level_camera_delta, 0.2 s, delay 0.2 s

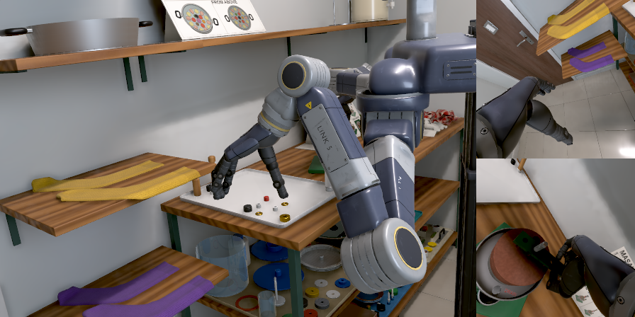R 378 402 1795, 2 99 14, -95 -3 30, 12, tips 17 28 107, 17 65 108, 6 45 62, -10 43 55, -22 42 50. L 0 284 774, 0 100 0, 93 0 -36, 96, tips 15 12 123, 21 -106 124, 4 -106 125, -13 -107 122, -28 -104 102. Base. Camera 567, -3 27 96, 100 9 0

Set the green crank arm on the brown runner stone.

R500502499500500500488t501512494i502489495m500500501r500500500l501500500 L500500500500500500500 B500500500
